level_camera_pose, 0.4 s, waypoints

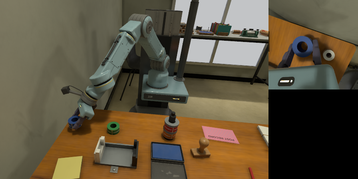R -226 426 506, -59 76 -26, -42 -1 91, 49. Camera 465, 2 49 87, 100 -5 0
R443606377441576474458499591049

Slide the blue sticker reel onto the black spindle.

R479589374441576473458500591041
